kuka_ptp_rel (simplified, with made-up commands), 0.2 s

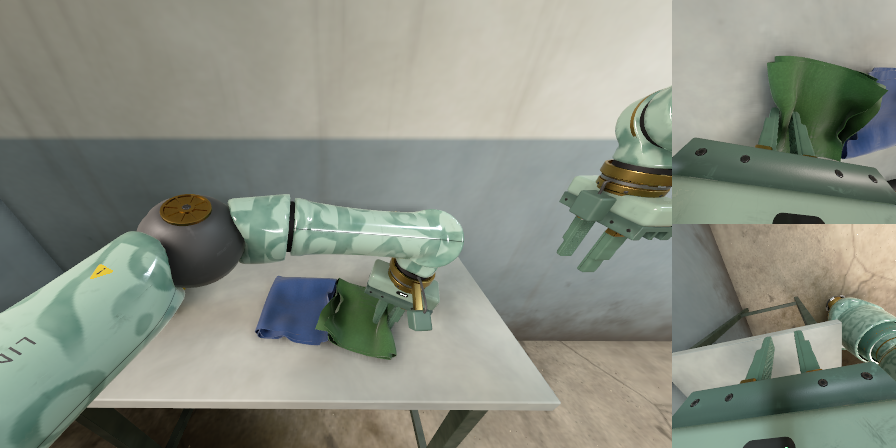R joints 129 66 -94 95 151 -135 -10, 513 -401 1003, 1 -1 -100, -100 0 -1, 29. L joints 116 -13 -104 69 134 -107 96, 502 -94 855, 7 19 -98, 32 93 20, 15. Torso joints 189. Base. Head 0 32. Camera 226 -1 1243, 85 0 -52, 0 -100 0

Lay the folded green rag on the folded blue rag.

L: PTP_REL {A1 0.40, A2 -0.79, A3 -0.73, A4 -0.76, A5 0.88, A6 -1.24, A7 0.44}
L: GRIP(11.3)
